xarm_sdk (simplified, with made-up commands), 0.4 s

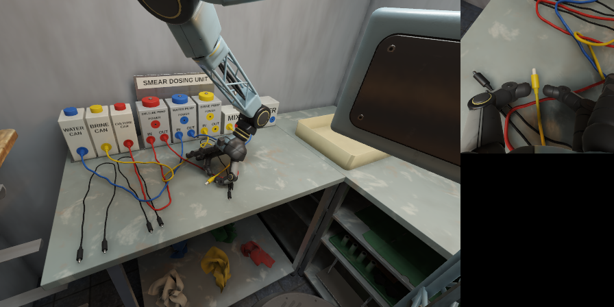R 583 12 811, 7 61 -79, 99 3 11, 20, tips 0 -23 160, 30 125 157, 0 20 160, -30 125 157. Camera 118 391 1332, 59 -58 -56, -67 -74 7
arm.set_servo_cartesian([582.5, 11.7, 810.8, 172.0, -37.1, 96.8])
arm.set_gripper_position(112)
arm.move_thumb(0.0, -23.2, 159.6)
arm.move_index(30.3, 124.8, 156.8)
arm.move_middle(0.0, 20.1, 160.0)
arm.move_ring(-30.3, 124.9, 156.9)

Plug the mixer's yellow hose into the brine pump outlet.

arm.set_servo_cartesian([582.8, 13.0, 805.1, 171.5, -37.0, 93.3])
arm.set_gripper_position(118)
arm.move_thumb(0.0, -24.3, 159.1)
arm.move_index(30.3, 124.7, 157.5)
arm.move_middle(0.0, 19.9, 159.9)
arm.move_ring(-30.3, 124.8, 157.0)
